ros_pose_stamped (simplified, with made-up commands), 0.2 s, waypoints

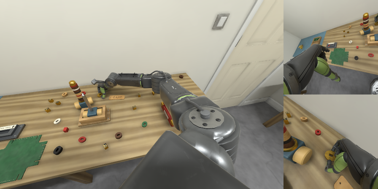R 664 -254 -4, 8 39 -92, 97 -22 -1, 20, tips 17 21 106, 17 70 107, 6 43 73, -10 40 65, -21 39 59. L 427 175 321, 0 0 -100, -100 0 0, 72, tips 15 12 123, 15 -106 124, 6 -44 74, -10 -40 66, -21 -39 59. Base. Head -48 45. Camera 78 -60 554, 47 -52 -71, -74 -68 0
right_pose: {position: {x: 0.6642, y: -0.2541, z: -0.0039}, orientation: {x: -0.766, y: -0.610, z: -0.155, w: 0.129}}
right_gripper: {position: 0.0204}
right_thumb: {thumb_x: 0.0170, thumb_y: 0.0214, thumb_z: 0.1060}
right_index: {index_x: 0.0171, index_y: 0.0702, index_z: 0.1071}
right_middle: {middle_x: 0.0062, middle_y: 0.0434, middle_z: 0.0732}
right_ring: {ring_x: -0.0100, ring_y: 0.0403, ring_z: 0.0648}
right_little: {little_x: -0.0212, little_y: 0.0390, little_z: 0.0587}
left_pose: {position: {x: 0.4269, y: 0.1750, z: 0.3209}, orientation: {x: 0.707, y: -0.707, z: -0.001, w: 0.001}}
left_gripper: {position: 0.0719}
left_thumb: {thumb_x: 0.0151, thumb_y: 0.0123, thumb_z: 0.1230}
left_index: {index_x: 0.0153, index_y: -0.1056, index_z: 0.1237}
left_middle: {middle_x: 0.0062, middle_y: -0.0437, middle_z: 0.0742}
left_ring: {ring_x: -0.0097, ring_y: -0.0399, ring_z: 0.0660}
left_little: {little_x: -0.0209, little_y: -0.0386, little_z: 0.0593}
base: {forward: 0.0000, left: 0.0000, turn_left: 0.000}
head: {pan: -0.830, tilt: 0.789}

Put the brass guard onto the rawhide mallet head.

right_pose: {position: {x: 0.6640, y: -0.2544, z: -0.0040}, orientation: {x: -0.766, y: -0.610, z: -0.156, w: 0.128}}
right_gripper: {position: 0.0054}
right_thumb: {thumb_x: 0.0165, thumb_y: 0.0263, thumb_z: 0.1053}
right_index: {index_x: 0.0175, index_y: 0.0649, index_z: 0.1054}
right_middle: {middle_x: 0.0062, middle_y: 0.0434, middle_z: 0.0702}
right_ring: {ring_x: -0.0100, ring_y: 0.0402, ring_z: 0.0618}
right_little: {little_x: -0.0206, little_y: 0.0390, little_z: 0.0563}
left_pose: {position: {x: 0.4267, y: 0.1749, z: 0.3210}, orientation: {x: 0.707, y: -0.707, z: 0.000, w: 0.001}}
left_gripper: {position: 0.0715}
left_thumb: {thumb_x: 0.0151, thumb_y: 0.0120, thumb_z: 0.1231}
left_index: {index_x: 0.0155, index_y: -0.1057, index_z: 0.1242}
left_middle: {middle_x: 0.0062, middle_y: -0.0437, middle_z: 0.0741}
left_ring: {ring_x: -0.0097, ring_y: -0.0400, ring_z: 0.0658}
left_little: {little_x: -0.0207, little_y: -0.0386, little_z: 0.0592}
base: {forward: -0.0002, left: -0.0001, turn_left: 0.000}
